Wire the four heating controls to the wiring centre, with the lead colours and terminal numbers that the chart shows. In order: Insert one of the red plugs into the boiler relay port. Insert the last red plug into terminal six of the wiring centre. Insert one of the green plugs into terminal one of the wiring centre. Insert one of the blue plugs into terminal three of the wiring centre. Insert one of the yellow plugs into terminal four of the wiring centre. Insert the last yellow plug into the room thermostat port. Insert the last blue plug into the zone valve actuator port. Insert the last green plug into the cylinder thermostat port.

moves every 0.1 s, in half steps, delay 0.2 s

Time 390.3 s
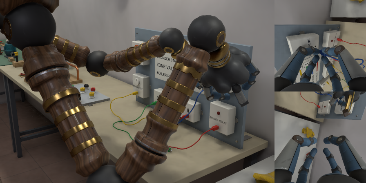C517 R571569479546566560584447493038t500471679i529500679m500528679r471500679e482608419 L570584555559564549510554417019t500522679i517500677m500483677r479499679e460573591

hold
hold
L506500505
L515500511
L518500513498502499500
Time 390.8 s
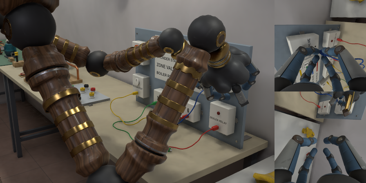C517 R571569479546566560584447493038t500471679i529500679m500528679r471500679e482608419 L571585556559564549510554417019t500522679i517500677m500483677r479499679e460573591

L518500513
L515500511
L511498509500500500500
L507496508
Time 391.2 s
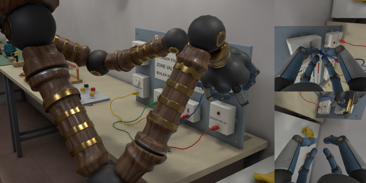C517 R571569479546566560584447493038t500471679i529500679m500528679r471500679e482608419 L576585558559564548510554416019t500522679i517500677m500483677r479499679e460572591

L506496507
hold
hold
hold
